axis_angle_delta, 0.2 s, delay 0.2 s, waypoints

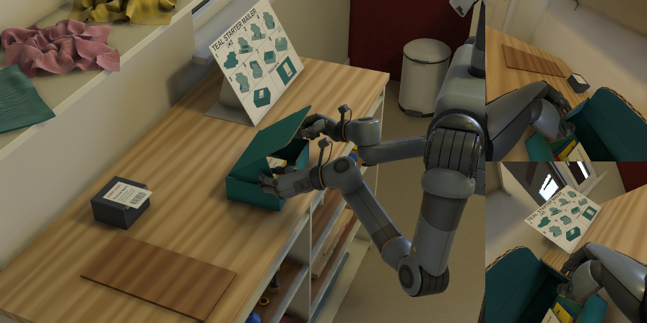R 548 -150 107, 84 46 -29, 44 -89 -14, 17, tips 17 29 123, 25 63 125, 6 63 125, -13 42 58. L 544 72 112, 83 -46 -30, -44 -89 14, 18, tips 16 -29 123, 25 -65 126, 6 -64 125, -13 -42 59. Base. Camera -26 1414 1248, 35 -72 -60, -92 -40 -5

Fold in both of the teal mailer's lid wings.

right position: -0.3 0.1 0.0; rotation: -0.55 0.80 -0.24 0.5; gripper: 2.3; thumb: 0.0 -0.2 0.0; index: 0.1 0.4 -0.1; middle: 0.0 0.4 0.0; ring: 0.0 -0.2 0.7
left position: -0.3 0.0 0.0; rotation: 0.28 0.96 0.07 0.8; gripper: 2.3; thumb: 0.1 0.2 0.0; index: 0.1 -0.2 0.0; middle: 0.0 -0.3 0.0; ring: 0.0 0.1 0.7
base: 0.0 0.0 0.0
